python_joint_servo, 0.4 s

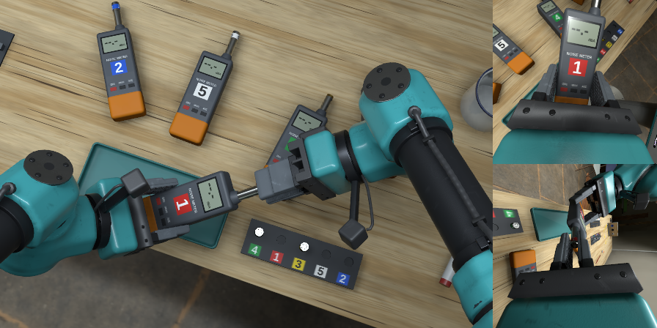R joints -11 46 77 47 79 167, 623 -4 175, -34 85 -40, 6 45 89, 12. L joints -2 29 107 57 36 -116, 584 126 128, 31 -75 -59, -93 -37 -1, 55. Camera 491 11 920, 21 2 -98, 11 -99 0
right.servo_j([-0.189, 0.811, 1.342, 0.812, 1.381, 2.917])
right.gripper.move(0.012)
left.servo_j([-0.031, 0.514, 1.875, 0.993, 0.627, -2.017])
left.gripper.move(0.055)

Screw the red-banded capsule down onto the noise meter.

right.servo_j([-0.189, 0.810, 1.344, 0.811, 1.379, 2.928])
right.gripper.move(0.022)
left.servo_j([-0.031, 0.513, 1.875, 0.994, 0.626, -2.016])
left.gripper.move(0.045)
